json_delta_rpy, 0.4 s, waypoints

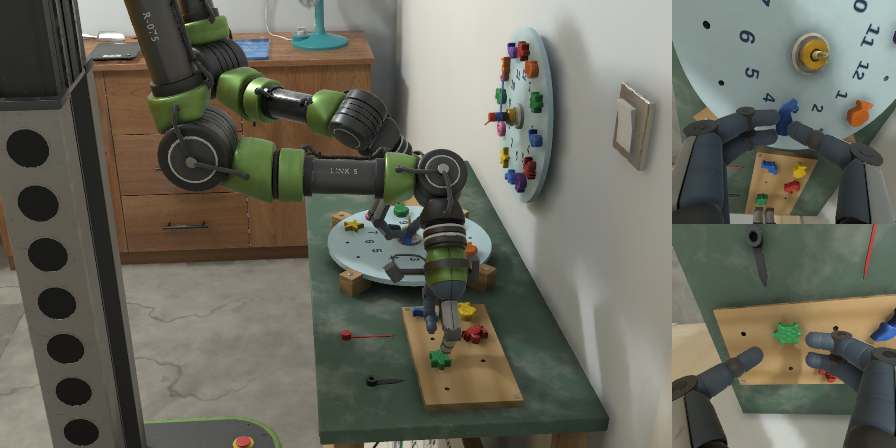R 492 -350 50, 0 -6 -100, 1 100 -6, 41, tips 0 -29 129, 12 29 131, -12 29 130. L 478 -72 84, 7 2 -100, 99 15 7, 8, tips 0 12 130, 12 -13 131, -12 -13 131. Base. Camera 277 -1315 728, 6 89 -44, 100 -7 -1

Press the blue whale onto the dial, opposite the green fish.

{"right": {"position": {"x": 0.0, "y": -0.1, "z": 0.0}, "thumb": {"thumb_x": 0.0, "thumb_y": -0.2, "thumb_z": 0.1}, "index": {"index_x": 0.0, "index_y": -0.7, "index_z": -0.1}, "middle": {"middle_x": 0.0, "middle_y": 0.1, "middle_z": -0.1}}, "left": {"position": {"x": 15.2, "y": -47.9, "z": -12.3}, "rotation": {"roll": -0.4, "pitch": 0.1, "yaw": -4.4}, "grip": 0.00, "thumb": {"thumb_x": 0.0, "thumb_y": -9.2, "thumb_z": -6.0}, "index": {"index_x": 0.0, "index_y": 6.9, "index_z": -3.3}, "middle": {"middle_x": 0.0, "middle_y": 7.1, "middle_z": -3.6}}, "base": {"forward": -0.1, "left": 0.0, "turn_left": 0.0}}
